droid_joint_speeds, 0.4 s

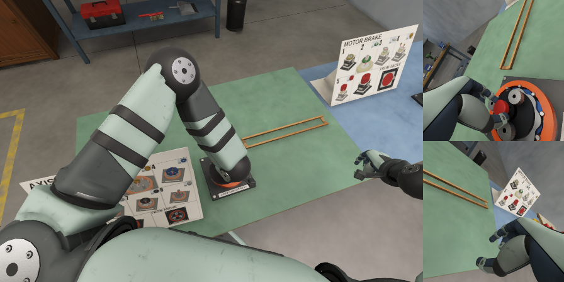R joints 148 31 -25 128 -10 24 -32, 421 -382 172, 1 0 -100, 98 -18 1, 20, tips 12 16 104, 13 62 105, 5 36 62, -8 34 55. L joints 108 -12 48 119 64 34 41, 389 8 89, -1 0 -100, -100 0 1, 13, tips 13 -22 104, 13 -56 105, 5 -38 52, -9 -36 47. Torso joints 801. Base. Head 12 60. Camera 119 11 717, 49 10 -87, 21 -98 0

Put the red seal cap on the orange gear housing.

[0.00, 0.00, 0.00, 0.00, 0.00, 0.00, 0.00, 0.74, 0.000, 0.000, 0.000, 0.000, 0.000, 0.000, 0.000, 0.000, 0.000, 0.000, 0.000, 0.000, -0.11, 0.01, -0.03, -0.07, 0.01, 0.07, -0.04, 1.00, 0.000, 0.000, 0.000, 0.000, 0.000, 0.000, 0.000, 0.000, 0.000, 0.000, 0.000, 0.000, 0.001, 0.000, 0.000, 0.000, 0.00, 0.00]
